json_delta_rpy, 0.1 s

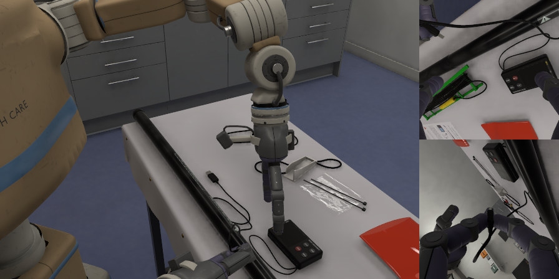R 471 21 130, 31 89 -33, -76 2 -65, 0, tips 0 -8 145, 0 10 146. L 501 118 141, 15 -29 -94, -29 90 -33, 103, tips 0 60 146, 0 -60 147. Camera 564 -370 598, -28 79 -55, 95 32 -2

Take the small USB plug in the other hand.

{"right": {"position": {"x": 0.5, "y": 0.1, "z": -0.6}, "rotation": {"roll": 2.5, "pitch": 2.5, "yaw": -1.8}}, "left": {"position": {"x": 0.6, "y": 3.5, "z": -0.6}, "rotation": {"roll": 0.9, "pitch": -1.0, "yaw": -2.5}}}
